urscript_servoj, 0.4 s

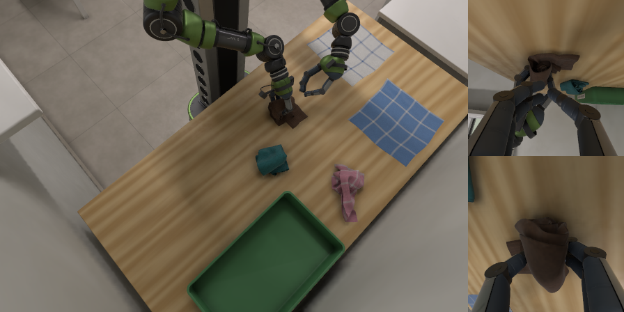R joints -52 -21 89 -61 -57 -85, 330 -82 801, 25 -5 -97, -95 20 -26, 21, tips 0 -19 146, 12 19 147, -12 19 147. L joints -8 -16 86 71 -42 154, 357 0 868, -14 -79 -60, 99 -17 0, 4, tips 0 11 146, 12 -10 146, -12 -10 147. Torso joints 784. Base. Camera 587 -572 1750, -24 23 -94, 68 73 1
servoj([-0.9124, -0.3604, 1.5472, -1.0721, -0.9898, -1.4771]) # right
rq_move(213) # right
set_thumb([0.000, -0.019, 0.146]) # right
set_index([0.012, 0.019, 0.147]) # right
set_middle([-0.012, 0.019, 0.147]) # right
servoj([-0.1384, -0.2834, 1.5028, 1.2391, -0.7325, 2.6884]) # left
rq_move(247) # left
set_thumb([0.000, 0.011, 0.146]) # left
set_index([0.012, -0.010, 0.146]) # left
set_middle([-0.012, -0.010, 0.147]) # left
set_torso([0.784])
set_base([0.000, 0.000, 0.0000])

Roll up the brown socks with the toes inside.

servoj([-0.9112, -0.3578, 1.5413, -1.0745, -0.9875, -1.4749]) # right
rq_move(255) # right
set_thumb([0.000, 0.007, 0.133]) # right
set_index([0.012, -0.002, 0.138]) # right
set_middle([-0.012, -0.001, 0.138]) # right
rq_move(246) # left
set_base([0.000, 0.000, 0.0001])
